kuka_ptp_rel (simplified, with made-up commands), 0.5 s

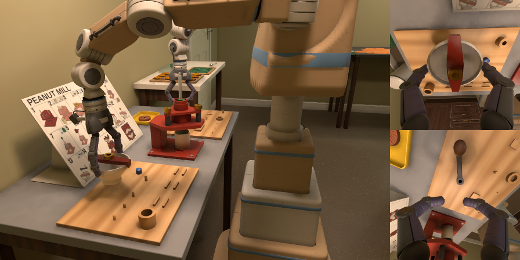R joints 99 22 -126 84 -55 13 -49, 432 -228 112, -2 5 -100, -92 -39 0, 33, tips 0 -27 130, 0 22 131. L joints 93 19 -130 52 -63 29 -143, 476 325 104, -10 0 -99, -1 -100 0, 102, tips 0 60 147, 0 -59 147. Torso joints 520. Base. Camera 64 969 478, 23 -90 -37, -97 -24 -2

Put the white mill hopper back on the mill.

R: PTP_REL {A1 -8.04, A2 3.68, A3 1.31, A4 -10.93, A5 0.53, A6 0.06, A7 -18.70}
R: GRIP(27.8)
R: SET_thumb({thumb_x 0.0, thumb_y 2.6, thumb_z 0.2})
L: PTP_REL {A1 0.20, A2 0.02, A3 0.05, A4 0.16, A5 -0.16, A6 0.03, A7 0.03}
L: GRIP(87.5)
SET_torso({t1 1.5})
